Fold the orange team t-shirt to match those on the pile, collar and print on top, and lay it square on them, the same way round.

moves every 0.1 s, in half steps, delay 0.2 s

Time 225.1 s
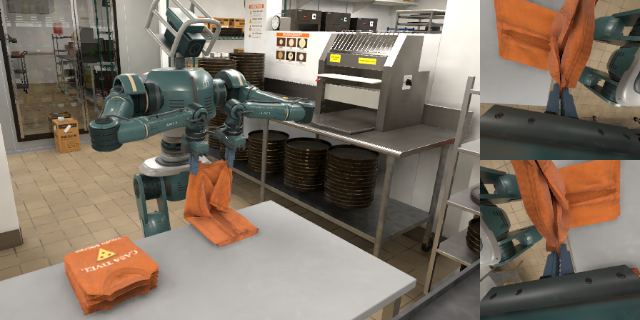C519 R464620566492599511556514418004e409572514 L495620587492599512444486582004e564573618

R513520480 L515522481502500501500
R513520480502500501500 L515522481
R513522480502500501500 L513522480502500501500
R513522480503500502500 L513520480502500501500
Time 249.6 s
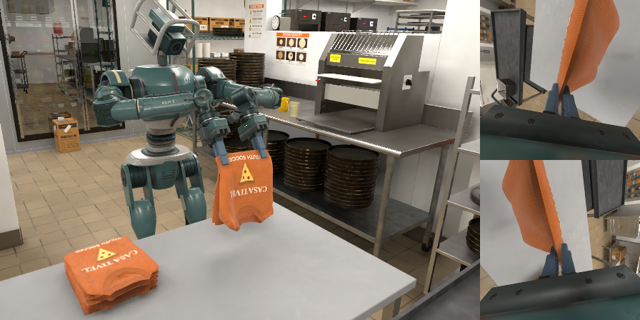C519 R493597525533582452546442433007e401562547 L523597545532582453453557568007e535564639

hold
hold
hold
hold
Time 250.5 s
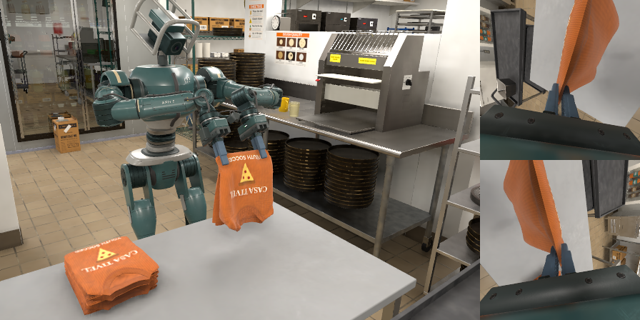C519 R493597525532582453547443433007e401562547 L523597545532582453453557568007e535564639

B501495500
B500492500
B499489500
B500485500
B500482500
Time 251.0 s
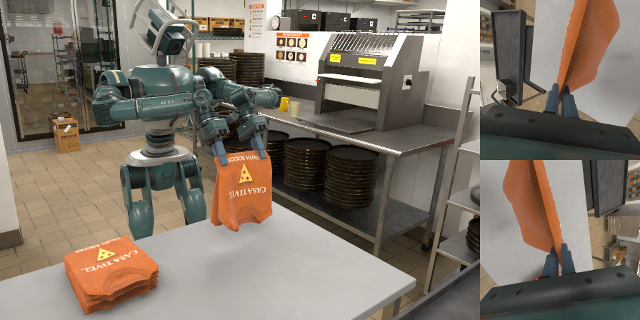C519 R492597523532582453547443433007e400562546 L521597544532582453453557568007e534564638

B500479499
B500476499
B500474500
B500472500
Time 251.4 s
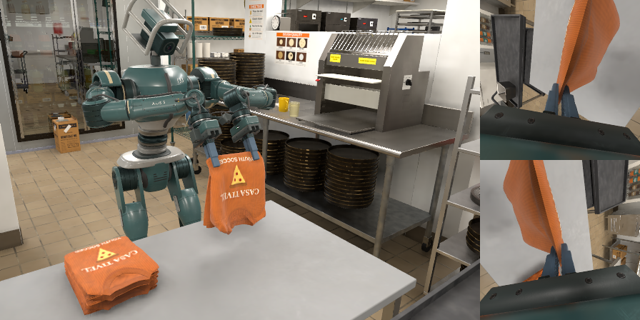C519 R486597519532582453547443433007e393562542 L515597539532582453453557568007e528564634

B500469500
B500467499
B500466499
B500464499
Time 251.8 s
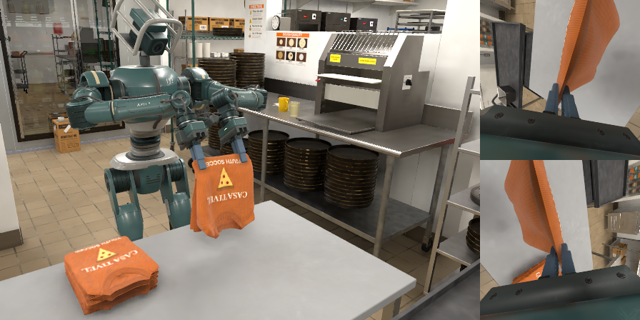C519 R476597512532582453547443433007e383562535 L505597533532582453453557568007e518564627

B500462500
B500462500
L500500500 B500461500
Le502490501 B500460499
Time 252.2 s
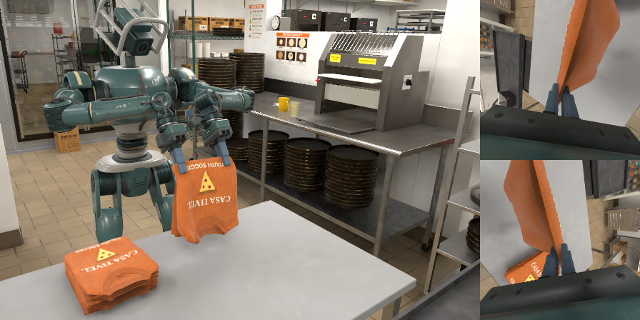C519 R463597504532582453546443432007e370562526 L492597524532582453454557568007e505564618

B500460499
B500460499
B500460500
B500461500
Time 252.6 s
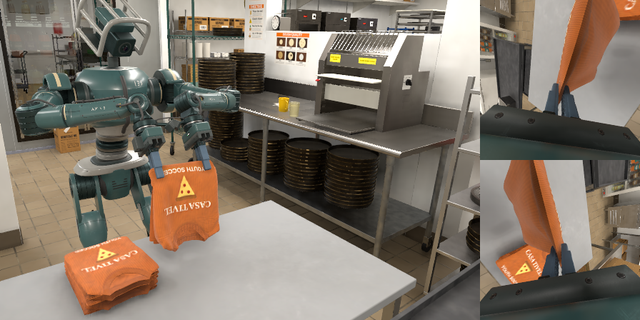C519 R448597494532582453546443432007e356563517 L478597514532582452454557568007e491562608

B500462499
B500464499
R500500500 B500465499
B500466500
